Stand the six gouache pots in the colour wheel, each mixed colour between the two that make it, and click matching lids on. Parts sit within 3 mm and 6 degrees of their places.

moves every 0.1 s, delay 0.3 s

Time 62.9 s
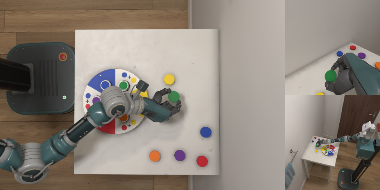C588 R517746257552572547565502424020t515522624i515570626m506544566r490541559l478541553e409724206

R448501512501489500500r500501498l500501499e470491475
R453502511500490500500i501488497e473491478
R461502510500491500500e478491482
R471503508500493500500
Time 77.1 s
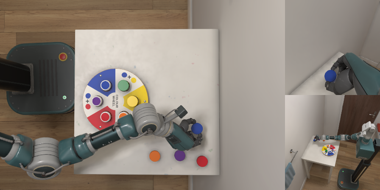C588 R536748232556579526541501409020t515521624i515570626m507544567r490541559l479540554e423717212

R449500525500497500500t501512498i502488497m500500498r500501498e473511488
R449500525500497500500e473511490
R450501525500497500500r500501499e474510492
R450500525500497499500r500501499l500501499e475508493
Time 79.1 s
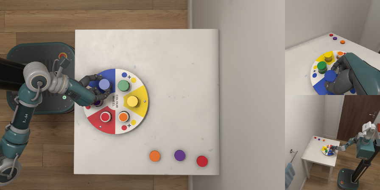C588 R462747267552578534554500416021t516521624i515570625m507545565r490542558l479541552e383733204

R499505499499500499500
R499507499
R500507500
R500506501
R499505501
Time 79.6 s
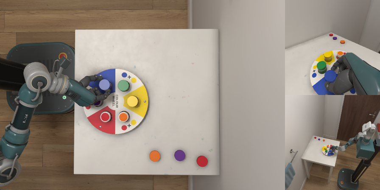C588 R462748267553578533554499416021t516521624i515570625m507545566r490542559l478540553e383733203

R499503501
hold
hold
R499500501t500503500i500497500
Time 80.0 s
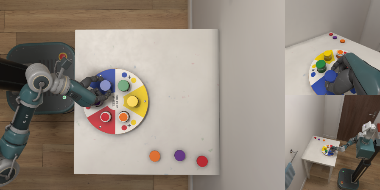C588 R462751267553578533554499416021t516521624i515570625m507545566r490542559l478540553e381733203

R499499501t499500500i499500500
Rt500499500i500501500
R499499501t500498500i500502500
R499498501t500498500i501502500
R499496501t500497500i500503500
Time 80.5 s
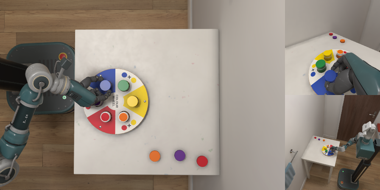C588 R462751267553578533554499416023t516520624i515571625m507545566r490542559l478540553e381733203

R501490500t500493500i500508500m500499503r500500502l500500502
R504485498t500495500m500499505l501499504
R513481491501501499500t499496500m499500506e512493494
R522481483501502499500m499500505r500500502l501499504e515490489
R532486474501503499500r500500502l500500502e515487486
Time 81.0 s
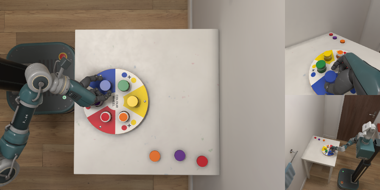C588 R462750266553578533554499416028t516517624i515575625m507544567r490541559l478540554e382733203

R538491469500503499500l500500502e513487487
R542495467500504499500m500500501r500500502e512487487
R542498467501504499500r500500502e512488489
R542499467501504499500e512488491
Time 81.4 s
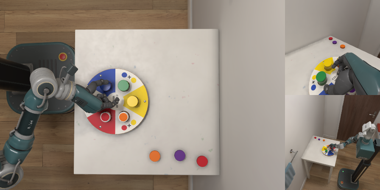C588 R470743260554577533552500415034t515513625i515580625m506544573r490541562l479539558e387730200

R541499467501504498500r500499501e512490493
R541499467500504498500r500499501e514490495
R541500467500504499500
R541499467501504499500r500500501
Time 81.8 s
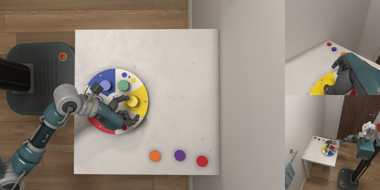C588 R488742246557576531548500412034t515513624i515580625m506544574r490541564l479539559e392725196

R541499467501504498500r500500501
R541499467501504498500
R541499467500504499500e522491504
R541499468500504499500e524489505
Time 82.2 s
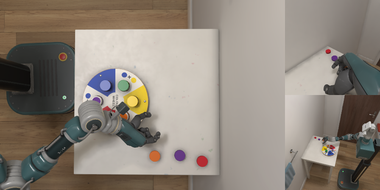C588 R505742233559575528543500410034t515513624i515580625m506544574r490540565l479539559e398721195

R541500468501504499500e525490508
R541502468501504498500e526491511
R541506468500504498500e527490514
R538514471500504498500
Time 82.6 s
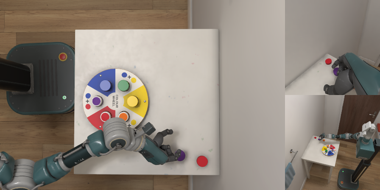C588 R524742217562574526537501407034t515513624i515580625m506544574r490540566l479539559e409717197

R533521475500503499500
R521527483
R511528491500501500500
R503523498
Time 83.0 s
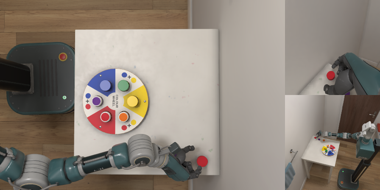C588 R539745205565572524533501406034t515513624i515580625m506544574r490540566l479539559e417714202

R500514501
R498507501
hold
hold
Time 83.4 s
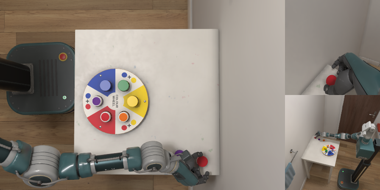C588 R545756200565572523532502405034t515513624i515580625m506544574r490540566l479539559e423714208

hold
R499504502500501499500t500505500i500495500
R499509503
R498511503499501500500t500505500i500495500
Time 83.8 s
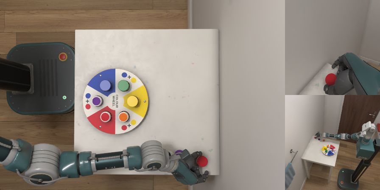C588 R545758200565572523532502405034t515513624i515580625m506544574r490540566l479539559e423714208

R499508501t500504500i500495500
R499505501t500504500i500495500
R499501501t500504500i500495500
Rt500504500i500495500
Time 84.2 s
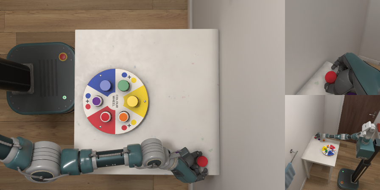C588 R545761201566572522530501405027t515517625i515575625m506544574r490540566l479539559e423715210

Rt500505500i500494500
Rt500502499i500497499
Rt500506498i501493498m500500499r500500499l500500499
Rt500510498i501490498m500500497r500500497l500500497
R499497501t499505499i500496499l501500497
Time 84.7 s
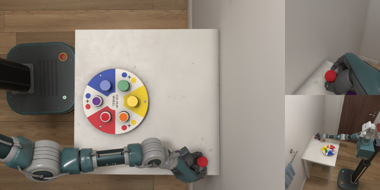C588 R545762201566572522530501405021t516521625i515571626m506544574r490540566l479539559e423715211

R499492501m500500497r500500497
R497483501t500505499i500496499m500500497r500500497l501501498
R494473503500499499500m500500497e494496486
R485469507500497499500e486498478
R472470513500495500500t501504500m500500498r500501498l500500499
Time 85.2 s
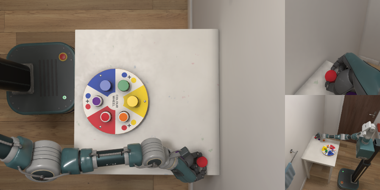C588 R545762201566572522530501405021t515521624i515570625m506544571r490540563l479539557e423715211

R461476518500493500500t501505499i501494499
R456484521500491500500t501506499i501493499m500500498l500500499
R453492522500490500500t501508499i501492499m500501498r499501498l500501498e462501472
R452497522500490500500t501509499m500501497e462499473
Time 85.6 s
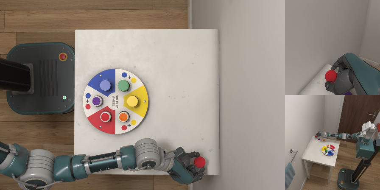C588 R540751203565572524533501406021t515521624i515570625m506544568r490541561l479540555e417715203

R452499522501491499500t501510499i501490498r500501498l500501498e463497475
R452500523501491499500t501511498i501489497m500500498r500501498e464495477
R453499523500490500500l500500498
R453499523500490500500m500500499
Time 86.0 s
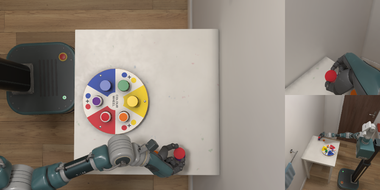C588 R522746212562572531545500411021t516522624i515570625m506545565r490542558l479541553e402716191

R452500522500491500500r500501499
R452500522500491500500e468485481
R453500523500490500500e471482482
R453499523500490499500e472481484
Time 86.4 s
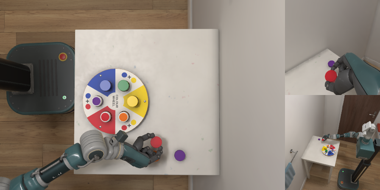C588 R503746221558571539556500417020t516522624i515569625m506545563r490543557l478541551e388714183

R453500523500491499500e472483486
R453500522500491500500e474481487
R457501521500491500500e477482489
R463502518500492500500e481484491
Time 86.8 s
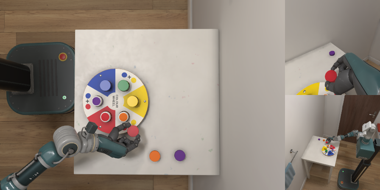C588 R484746229553571546566500424020t516522624i515569625m506545563r490543556l478541551e376708176

R473503513500495500500t500509498i501491498e486490494
R484503508500497500500t500505499i501495499
R492503505t500504499i501496499m500500501r500499501l501500502
Rm500500502r500499502
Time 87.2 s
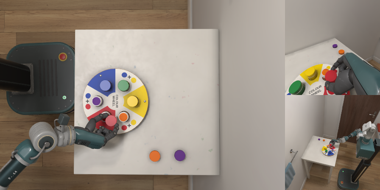C588 R466746238548571552574499433020t516522624i515569625m506545563r490543556l478541551e366702173

Rm500500503l501499502
R499500501r500499502l500499502
hold
hold
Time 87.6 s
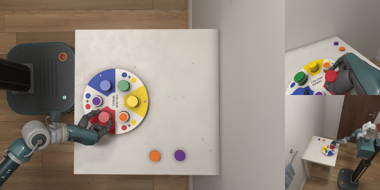C588 R462747240546571553576499435021t516521624i515570625m506545564r490543557l479541552e364701172

R501503500501499501500
R501506500502499502500
R501508500
R500507501
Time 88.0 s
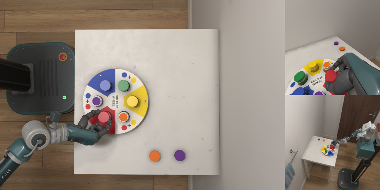C588 R462747240546571553576500435021t516521624i515570625m506545566r490542559l478540554e364701172

R499506501
R499505501
R499504500
hold
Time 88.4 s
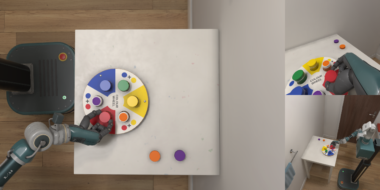C588 R462750240545571555576502435021t516521624i515570625m506545566r490542559l478540554e364702172

hold
Rt499506500m500499501
Rt499507499i500494499m500499500
Rt500504500i500497500
R500499501t500500499i501500500m500501499
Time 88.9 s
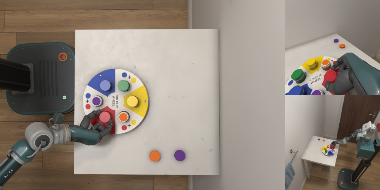C588 R462752240545571555576502435021t516521624i515570625m506545566r490542559l478540554e363702173

Rt500499500i500501500m500501500
Rt500498500i500502500
R499498502t500498500i500502500
R499497501t500497500i500503500
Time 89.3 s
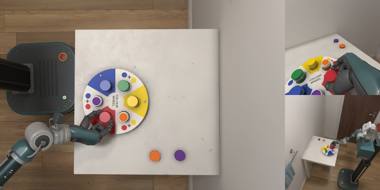C588 R462751239545571555576502435022t516520624i516570625m506544566r490542559l478540554e363702173

R500493501t500494500i500507500m500499503r500500502l500500502
R502488499i500507500m500499505
R508482495500504500500t499496500m500500505
R517480487499509501500m500500505r500500502l500500502e513494496
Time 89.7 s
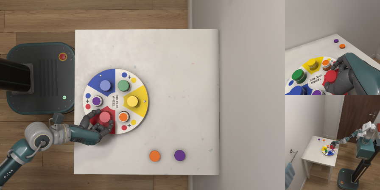C588 R462751240545571555576502435026t516517624i516573625m506545566r490542559l478540554e363702173

R525483480499513501500i499502500
R531489475499515501500r500500502
R533495474499516501500r500500502l500500502
R533497474499517501500
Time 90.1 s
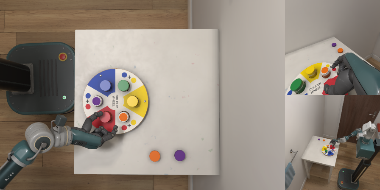C588 R467744236548571551571502430034t515513624i516579625m506544573r490541562l478540556e366700172

R533498474499517501500r500500502
R533499474499517501500l501500501e524519516
R534501473498517501500r500499502l501499501e526518517
R533504473498517501500e527518519
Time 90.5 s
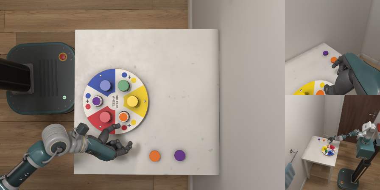C588 R480742224557573538554503416035t515513624i515581625m506544574r490541564l478540558e373707175

R532509475498517500500e526518521
R530516477499516500500
R524523482499512500500
R514527488499508501500
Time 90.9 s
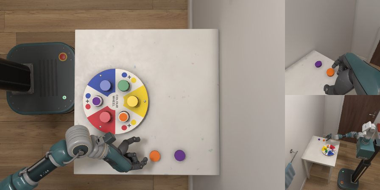C588 R495744213563574523533502405035t515513624i515581625m506544574r490541566l479539560e384715183

R506525494499504500500
R501518498
R499511500
hold
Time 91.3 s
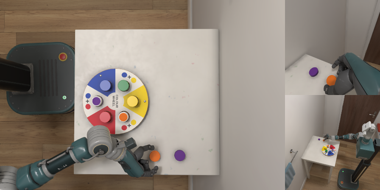C588 R503753205565575512518501402035t515513624i515581625m506544574r490540566l479539560e391721191

hold
hold
R499504501t500503500i500497500
R499510501500501500500t500505500i500495500
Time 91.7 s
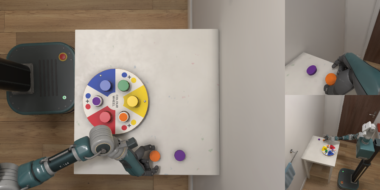C588 R503757205565575512517501402035t515513624i515581625m506544574r490540566l479539560e391723193

R499512501t500505500e500501502
R499509501t500504500i500495500
R499504501t500504500i500495500
R499502501t500504500
Rt500504500i500496500
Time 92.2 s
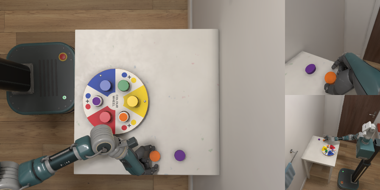C588 R503761205565575512517501401029t515516624i515577625m506544574r490540566l479539560e391723194

Rt500504500i500496500
Rt500504500i500496500
Rt500501500i501499500
Rt500505499i501495499m500500499r500500499l500500499
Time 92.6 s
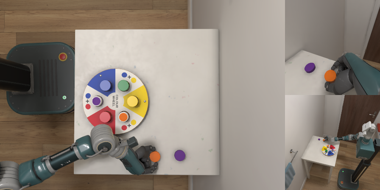C588 R503762205565575512517501401023t515520624i515572625m506544574r490540566l479539560e391723194

R499497501t500509498i501491498m500500497r500500497l500500497
R499492501t500506499i500494499l501500497
R498484502t500505499m500500497r500500497
R496474505500499500500m500500497r500500497l501501498
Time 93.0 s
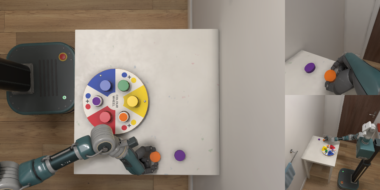C588 R503762205565575511517501401021t516522624i516571625m506544573r490540566l479539559e391723194

R491470512501497500500t500504499m500500497
R484470520500495500500m500500497r499501498l500501498e494492489
R478477528500493500500e491494490
R475484532500492500500e489497492
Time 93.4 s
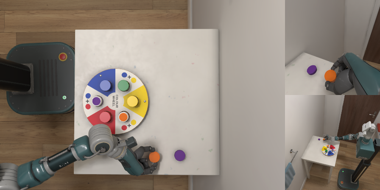C588 R503755206565575512517501402020t515522624i515571625m506544569r491540562l479540556e391722193

R473492534501492500500t501507499i501494499r500501499l500500499e487500495
R472496535501492499500t501505499i501496499m500500499r500501498e487501497
R472499536500491499500t501507499i501494499e487502499
R472500536500491500500t500505499i500496499r500500499e487503500
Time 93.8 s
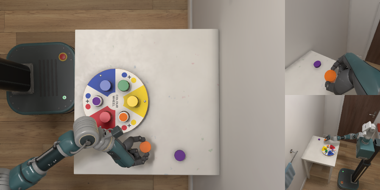C588 R494746217564575519527501404021t515522624i515571625m506544567r490541560l479540554e388720189

R474501534500492500500e489503501
R477502530500493500500m500500501
R483503523500494500500
R489503515
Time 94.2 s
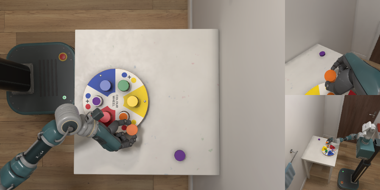C588 R483746231562574526538502407020t516522624i515571625m506544566r490542559l479540554e383721189

R494503508501498500500
hold
R498500501
hold
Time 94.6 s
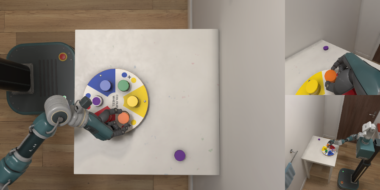C588 R477747239560574530543502410020t515522624i515571625m506544567r490542559l479540554e380723190

R499499501
hold
R500502501499500499500
R499505500
R499508500499500499500
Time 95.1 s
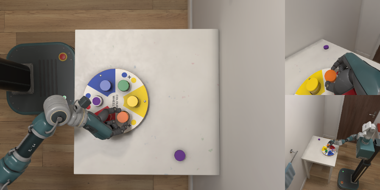C588 R477747240560574531544502410020t515522624i515571625m506544567r490542559l479540554e379723190

R499507500
R499506501
R499505501
hold
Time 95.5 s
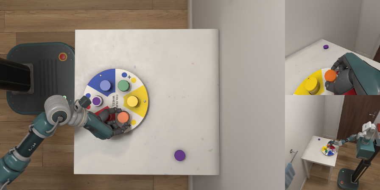C588 R477750240560574530544501410020t515522624i515571625m506544567r490542559l479540554e378723190

R499501501
hold
hold
Rt500502500i500497500
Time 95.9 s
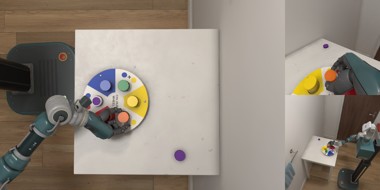C588 R477751240561574530544501410020t516522624i515571625m506544567r490542559l479540554e378724191

R499499501t500499500i500499500
R500498501i500501500
Rt500498500i500502500
R500498501t500498500i500503500
R499496501t500497500i500503500
R501490500t500494500i500507500m500500503r500500502l500500502
R505485497t500494500m500500505r500499505l500500503e508494495
R515484489499501500500m500500505l500500503e514492494
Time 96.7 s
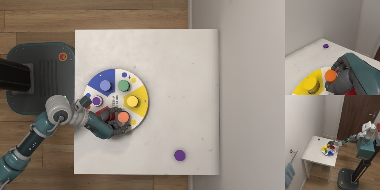C588 R477751240560574530544501410024t515520624i515573625m506544567r490542559l479540554e378724191

R526486482499502501500m500500504r500499504l500500503e518491494
R534490477r500500502e519492497
R538493474500502501500m500500502r500500502e520492498
R539496473500502501500l500500501e520493499
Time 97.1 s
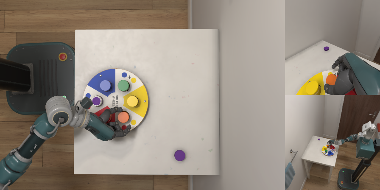C588 R480746238561574530544500410033t515514624i515580625m506544571r490541563l478540556e381722189

R539498473499503501500e521493501
R539499473
R539499473499502500500l501499501
R539500473500502500500
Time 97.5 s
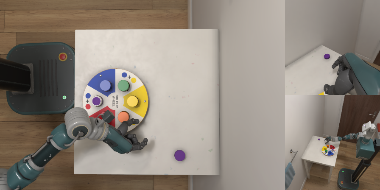C588 R495744227560575528541501409034t515513624i515580625m506544574r490541565l478540558e389720189

R538504474500503501500
R536510474
R533516477499502501500e522497510
R524523483
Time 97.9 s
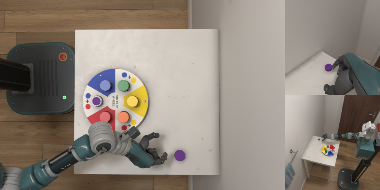C588 R511744216560576526539501408034t515513624i515580625m506544574r490541566l479539559e398718191

R514526491
R505522497
R500514500
R498507501
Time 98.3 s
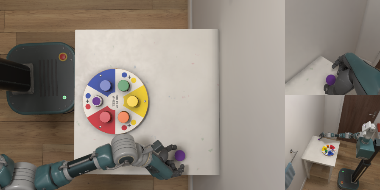C588 R524750206559577524536501407034t515513624i515580625m506544574r490541566l479539559e407717195

hold
hold
hold
R499504501500501500500t500505500i500495500
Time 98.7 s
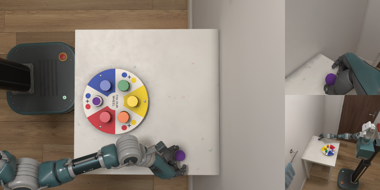C588 R526757205559577524536501407034t515513624i515580625m506544574r490541566l479539559e407719197

R499509501
R499512501i500495500
R499509501t499504500i500495500
R499505502i500495500
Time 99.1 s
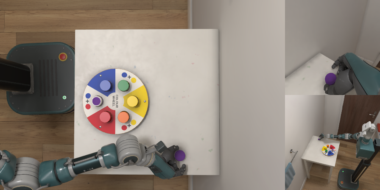C588 R526759205559577523535501406029t515516624i515577625m506544574r490541566l479539559e407719198

Rt500503500i500495500
Rt500504500i500495500
R499500500i500495500
Rt500501500i500499500
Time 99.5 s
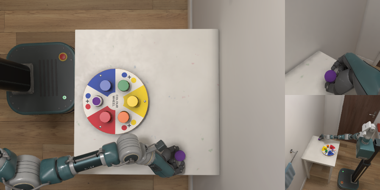C588 R526762206559577523535501407023t515519624i515572625m506544574r490541566l479539559e407720199

Rt501505499i501495499m500500499r500500499l500500499
Rt500510498i501491497m500500497r500500497l500500497
R499497501t500511498i501489497l501500497
R499492501i501490498m500500497r500500497
R498483502t500506499i501495499m500500497r500500497l501501498
